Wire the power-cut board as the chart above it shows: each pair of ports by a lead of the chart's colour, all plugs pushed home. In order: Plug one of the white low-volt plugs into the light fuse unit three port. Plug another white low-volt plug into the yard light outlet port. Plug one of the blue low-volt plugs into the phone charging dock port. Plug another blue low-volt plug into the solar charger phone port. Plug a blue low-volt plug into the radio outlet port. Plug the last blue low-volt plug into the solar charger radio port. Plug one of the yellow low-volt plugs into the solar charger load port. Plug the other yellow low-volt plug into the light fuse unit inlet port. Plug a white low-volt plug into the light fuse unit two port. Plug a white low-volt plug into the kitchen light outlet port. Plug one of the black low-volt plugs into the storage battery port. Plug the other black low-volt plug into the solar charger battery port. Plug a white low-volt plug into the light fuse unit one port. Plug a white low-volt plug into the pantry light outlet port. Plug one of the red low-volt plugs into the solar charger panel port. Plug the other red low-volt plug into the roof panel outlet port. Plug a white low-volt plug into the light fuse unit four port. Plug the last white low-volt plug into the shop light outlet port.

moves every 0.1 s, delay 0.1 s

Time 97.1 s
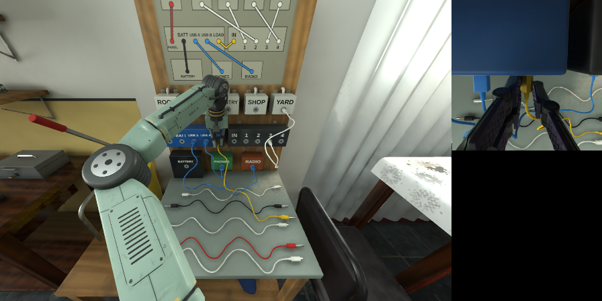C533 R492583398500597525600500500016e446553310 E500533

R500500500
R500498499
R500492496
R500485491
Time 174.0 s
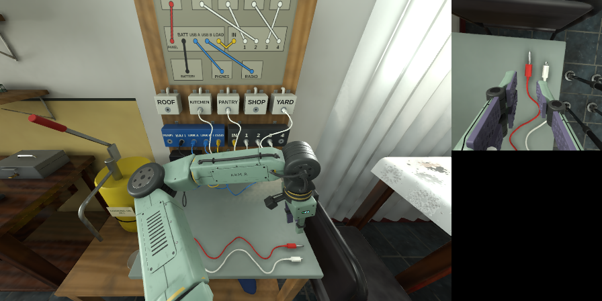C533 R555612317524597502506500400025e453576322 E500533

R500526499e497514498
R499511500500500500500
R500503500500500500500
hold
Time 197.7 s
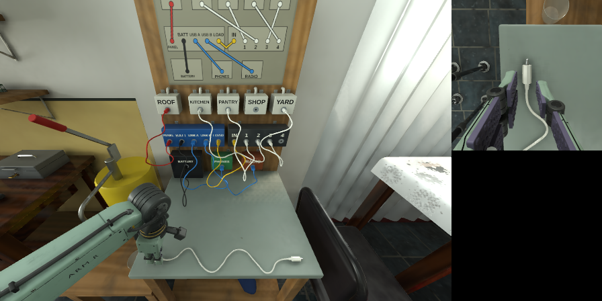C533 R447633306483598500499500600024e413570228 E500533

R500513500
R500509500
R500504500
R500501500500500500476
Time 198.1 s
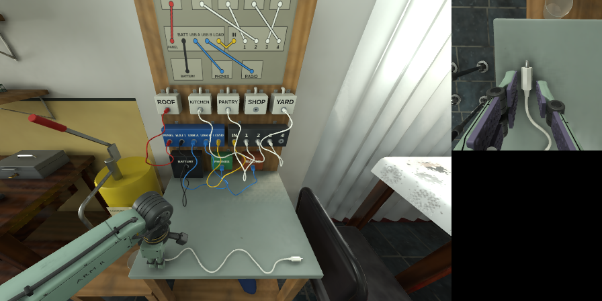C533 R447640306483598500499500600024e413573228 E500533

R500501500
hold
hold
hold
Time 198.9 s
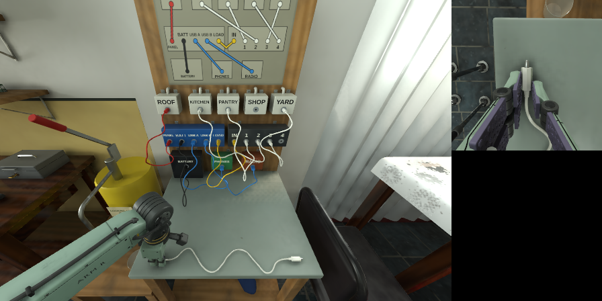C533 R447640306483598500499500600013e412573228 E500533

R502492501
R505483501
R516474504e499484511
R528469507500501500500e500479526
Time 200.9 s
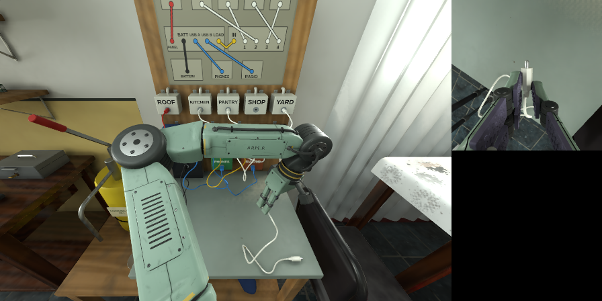C533 R536602330473596505586521547013e463544317 E500533

R553482519499523503500
R552480523500523504500
R546480528501519503500
R542479535501516502500
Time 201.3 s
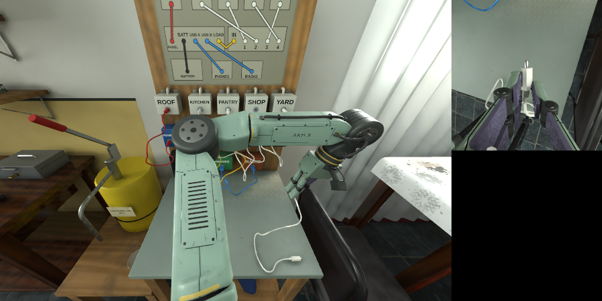C533 R560594338471595512595528515013e488543325 E500533

R534480542501509501500e540498500
R528481548e538498498
R521484552e535502498
R514490552e531505499
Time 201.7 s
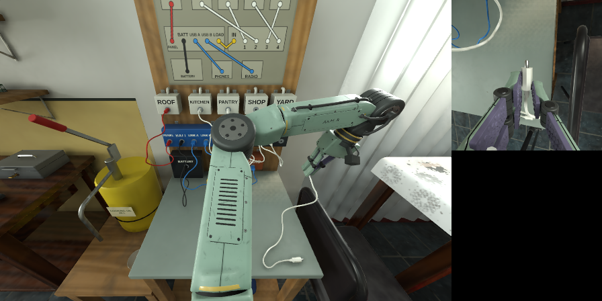C533 R576584355470594516595530500013e507542326 E500533

R508496552e528507499
R503500549e526509499
R496502546e520509499
R490503541e515508500
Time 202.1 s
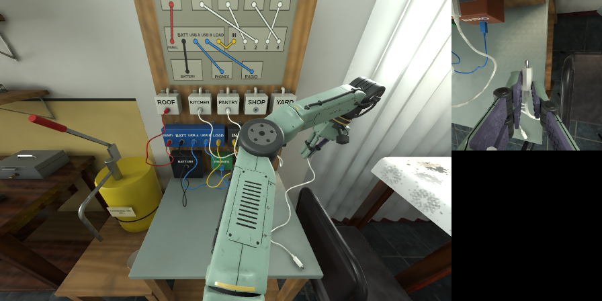C533 R581582376471594516595530500013e521546325 E500533

R484503533e505506502
R479503527e496504503
R477503519501500500500e486501504
R477502512
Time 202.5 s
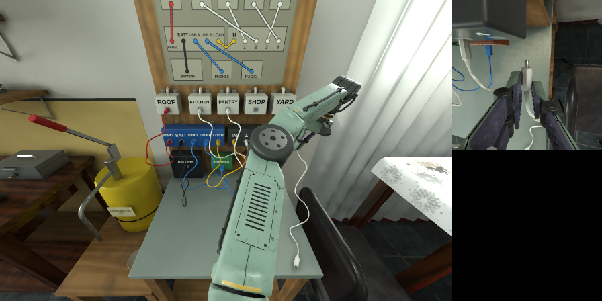C533 R575583390471594517596530500013e525548325 E500533

R481500506
R485500503
R492500501
R497500501
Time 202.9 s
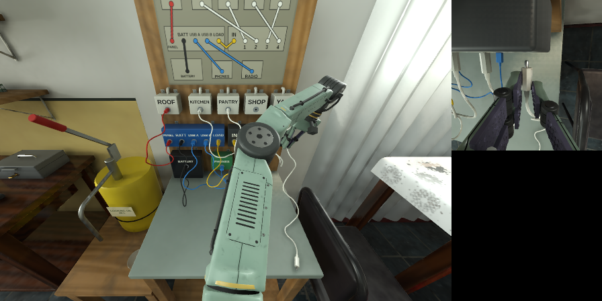C533 R567583393471594517596530500013e517548327 E500533

hold
hold
hold
hold
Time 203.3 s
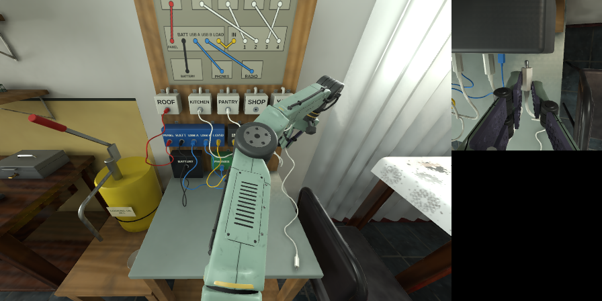C533 R566583393471594517596530501013e517548327 E500533

R500500501
R500501504
R500501505
R500501505
R500500505
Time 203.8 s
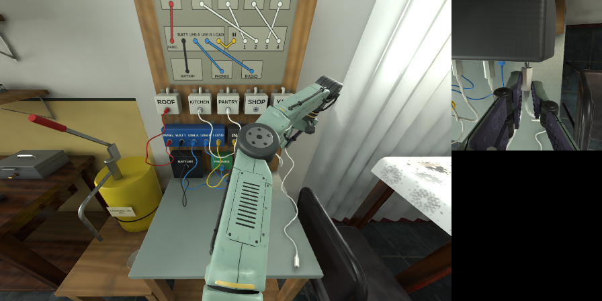C533 R566583395471594517596530501013e518548327 E500533

R500500505
R500501506501501500500
R500501507502501500500
R500502508
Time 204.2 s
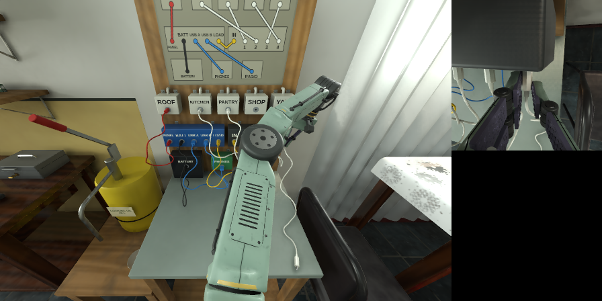C533 R566583396471594517595530500013e520549327 E500533

R500502509503501500500
R500502510
R500502509
R500502509
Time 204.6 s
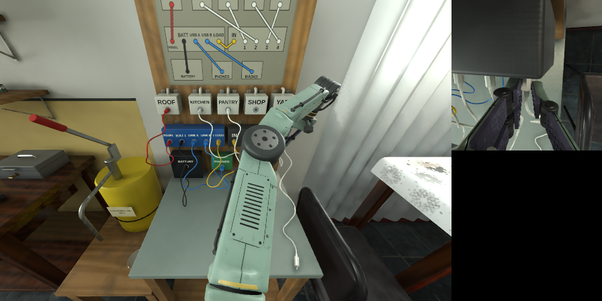C533 R566584398470594518595530500013e521550327 E500533

hold
hold
R500502509503501499500
R500502508
R500502504
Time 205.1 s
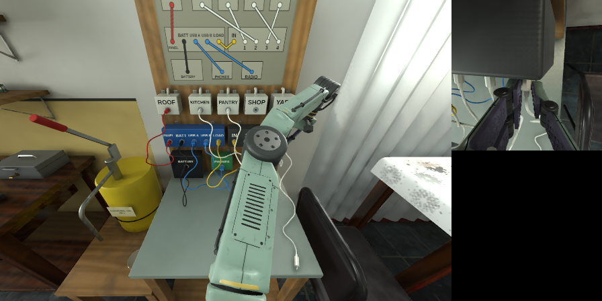C533 R567584398470594517595530500012e522550327 E500533

R500502500503501499510
R500502500
hold
hold
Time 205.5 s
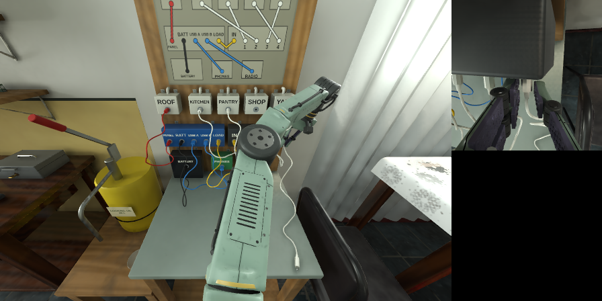C533 R566584397471594520596530500022e519549327 E500533

R500498499
R501493497501500501500
R501487495502501503500
R498483493506503506500e495485495
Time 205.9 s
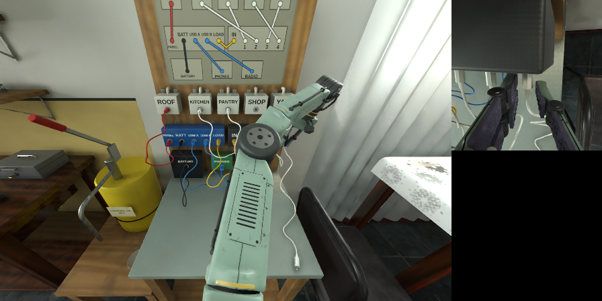C533 R567582397470593521595530500023e519548327 E500533

R493483492511504510500
R485488494513505512500
R481497498512505511500
R480506502510505510500
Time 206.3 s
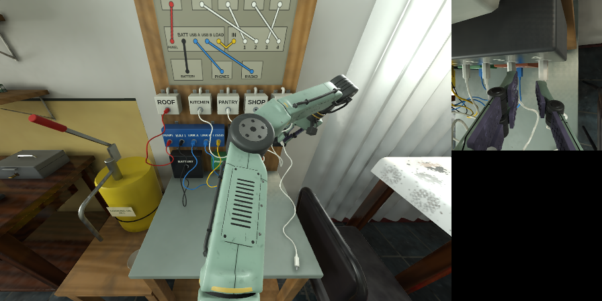C533 R562576394459583538590544500023e513542325 E500533

R483511504507504508500
R486512506
R491510506501500501500e493501501
R496506503e497499500
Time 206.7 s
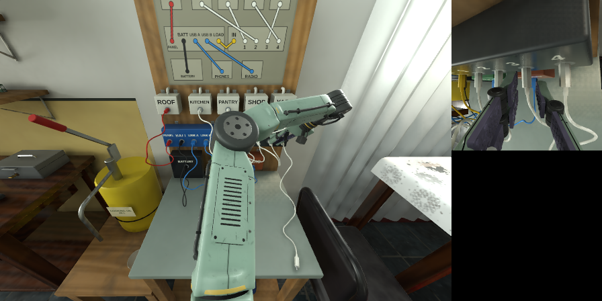C533 R555581396454575547585552501023e505541325 E500533

hold
hold
hold
hold
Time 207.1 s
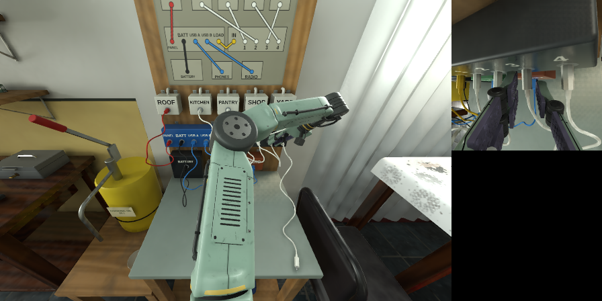C533 R555582396454575547585552501023e504541325 E500533

hold
hold
hold
R497503501
R495506501
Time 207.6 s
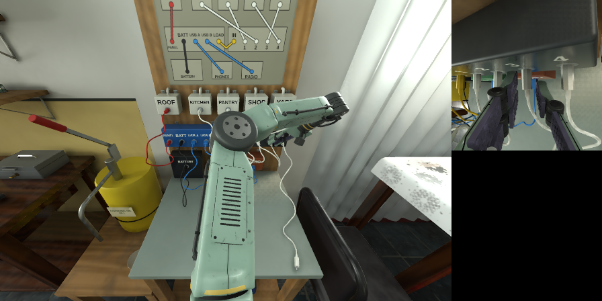C533 R555582396454575547585552501023e504541325 E500533

R495508501
R496508501
hold
hold
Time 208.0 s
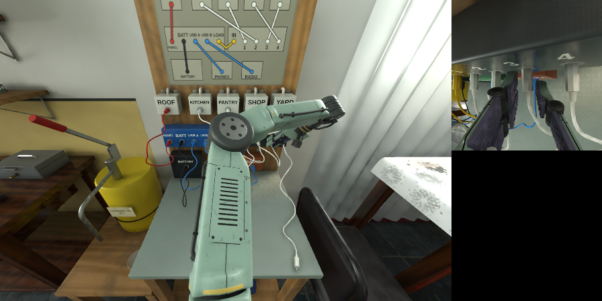C533 R553585397454575547585552501023e502542325 E500533

R500500500
R500500500500501500477
hold
R500500500500500500500
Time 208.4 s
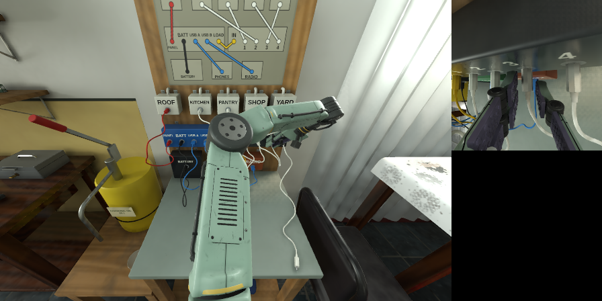C533 R553585397454575547585552500023e501542326 E500533

R500500500
hold
hold
hold
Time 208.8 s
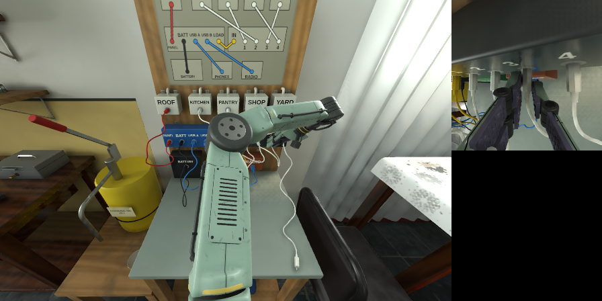C533 R553585397454575547585552500013e501542326 E500533

hold
R500500501
R500500503
R500501504
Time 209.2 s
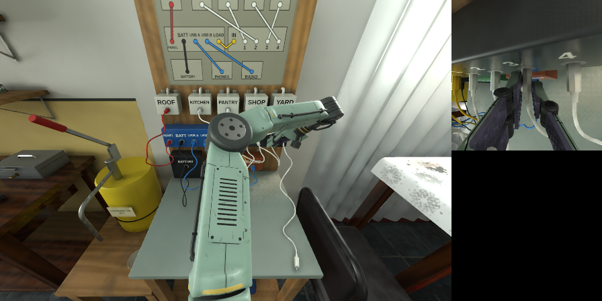C533 R553585397454575547585552500013e501542326 E500533

R500501506501501500500
R500501507
R500502507502501500500
hold
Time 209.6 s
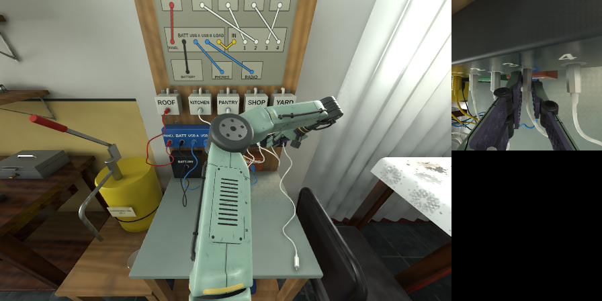C533 R553585398453575546585553500012e502542326 E500533

hold
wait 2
R500502504501501499500
R500501501500500499510
R500501500
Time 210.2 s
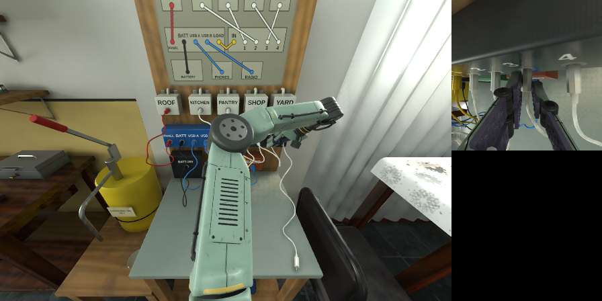C533 R553585397453575547585553501012e502542326 E500533

hold
R499500500500501500500
R500499499
R504494497
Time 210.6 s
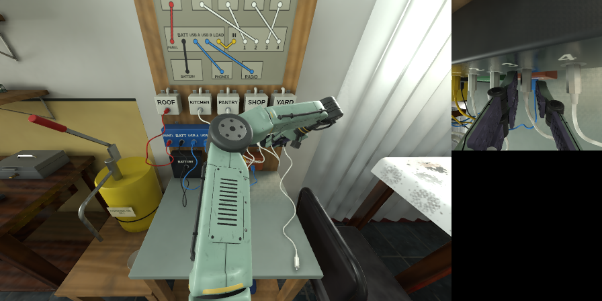C533 R553585397454575546585552500023e502542326 E500533

R508487493
R514482487e512490494
R521481480e515489493
R528483469498499495500e514491494
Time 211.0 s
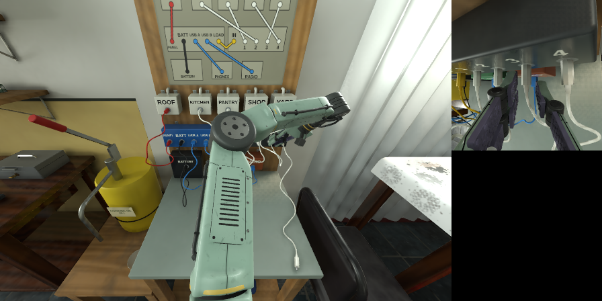C533 R556581394454575546585552500023e504540324 E500533

R531486462495499490500e508493495
R528491459493506489500e494493496
R523496461492515489500e480501502
R516499467492522490500e471510507
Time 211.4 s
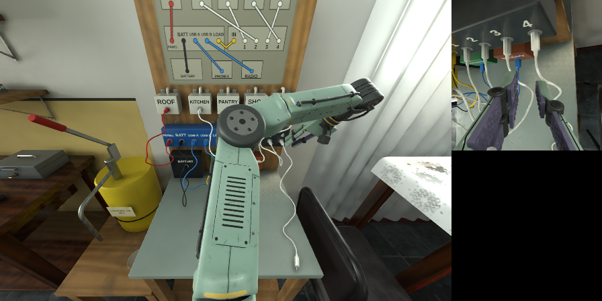C533 R568574379464583543590542495023e506536322 E500533

R509500474493525492500
R504501478493527494500
R501501479492528495500
R498503480492528496500
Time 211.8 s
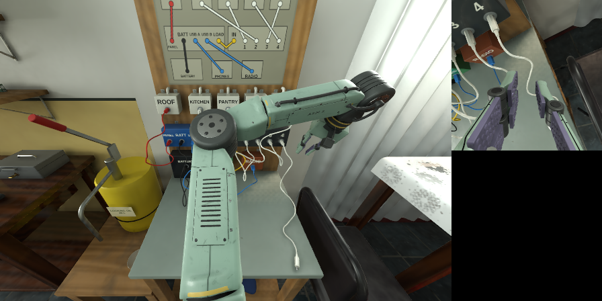C533 R573574366490590543586529459023e493540324 E500533

R497506480492528497500
R497509479491528498500e477518504
R497510479491528499500
R496512479491529500500e483517503
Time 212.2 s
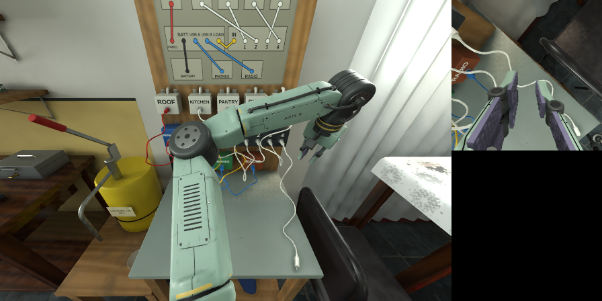C533 R573576357510594532563519424023e482547326 E500533

R495513479491528501500e486515502
R495514479491528501500e491518504
R496514480492528502500
R496514482493529503500
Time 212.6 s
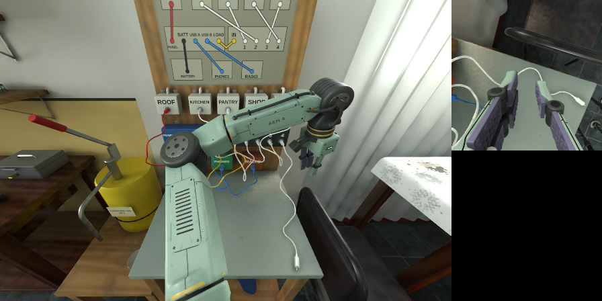C533 R571582348519597513525508403023e476555328 E500533

R495514482495530503500e500513504
R495515482497530502500e496508501
R494515481498530501500e493501498
R494516482499530501500e494503499
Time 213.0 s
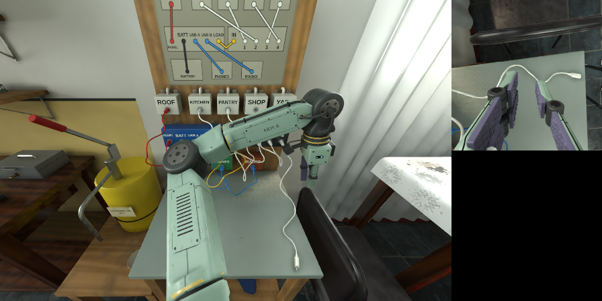C533 R569588340518598498481501402023e475562329 E500533

R494516483500530501500e496509501
R495517483500530500500e499515503
R494518483500530500500e496506500
R494519483500530500500e497505500
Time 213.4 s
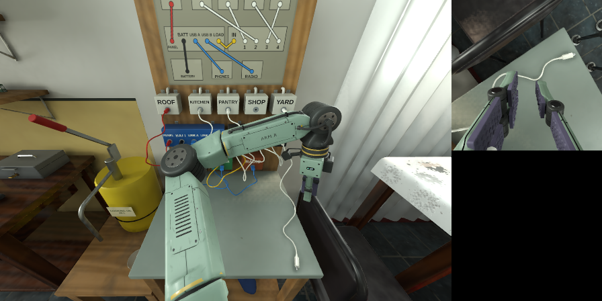C533 R566595332514599490440500420023e473565329 E500533

R494519484500530500500e500511502
R495519484499530500500e499506501
R495520484499530500500e500500500
R495519483500530500500e503506502
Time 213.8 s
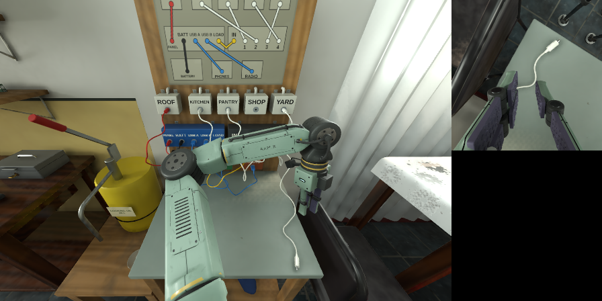C533 R564603325508598485411500454023e472568330 E500533

R496520484500530500500e504510503
R496520485500530500500e504501501
R496520484500529500500e504500501
R496523482500528500500e506509503
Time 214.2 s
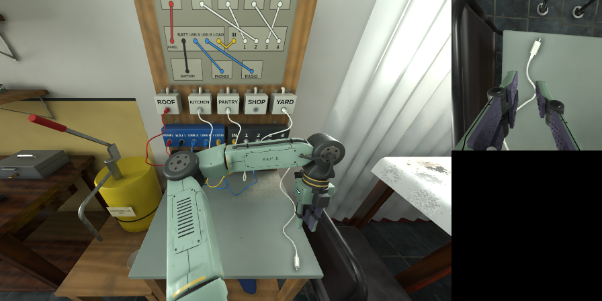C533 R562612318500598483400500498023e473569330 E500533

R496526481500524500500e505516504
R496525483500515500500e502513502
R498519487500506500500
R499510493
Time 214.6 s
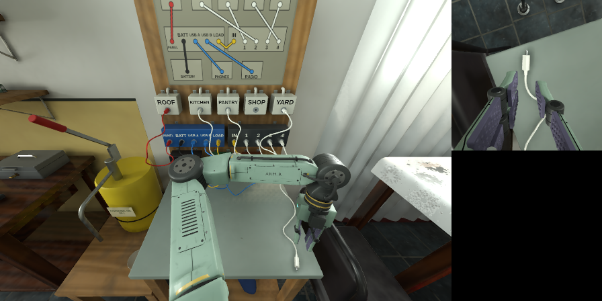C533 R560622311494599484405500532023e475574331 E500533

R500503498
R500500500500500500500
hold
R500501500
R499507499
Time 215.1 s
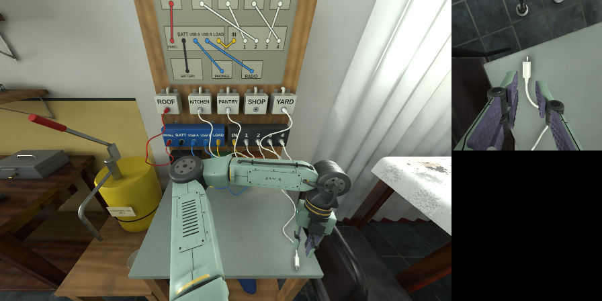C533 R560625309494598484406500533023e475575332 E500533

R499514498
R499521499
R500525499
R500523499
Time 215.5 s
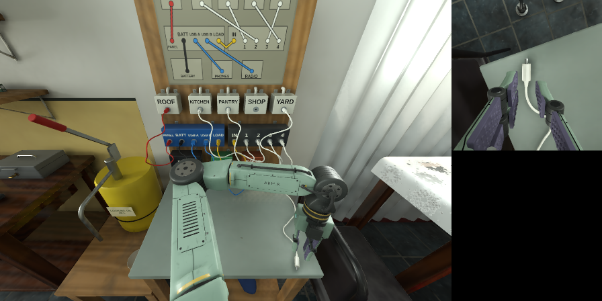C533 R560630308494598484406500533023e474578332 E500533

R500518500e499507500
R500512501e499503500
R500509500e499503500
hold
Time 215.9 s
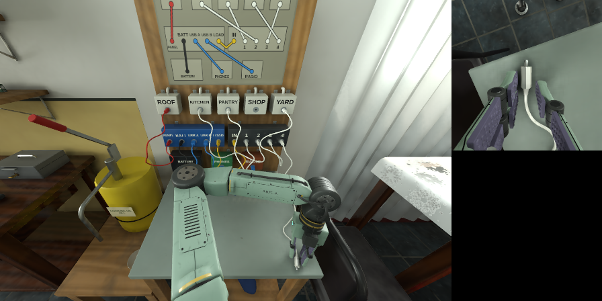C533 R560639308494598483406500533023e474583332 E500533

R500502500500500500477
hold
hold
hold
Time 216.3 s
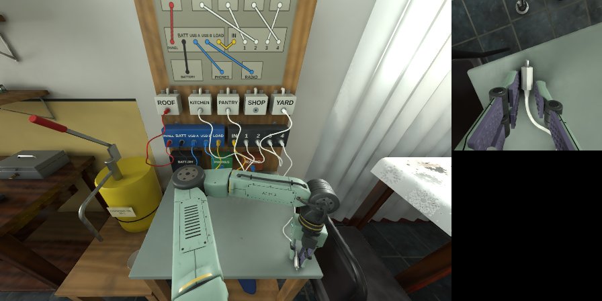C533 R560640308494598484406500533017e474584332 E500533

hold
hold
hold
hold
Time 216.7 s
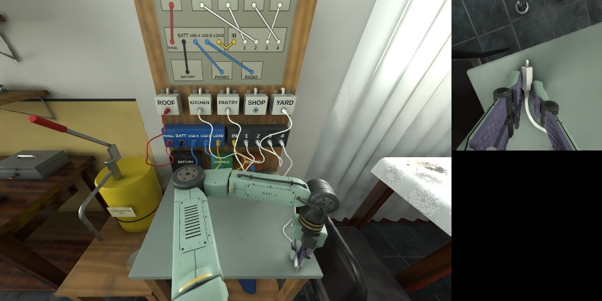C533 R560640308494598483406500533013e474584332 E500533

R500499500
R499491500
R499481502500499500500
R498469507500494500500
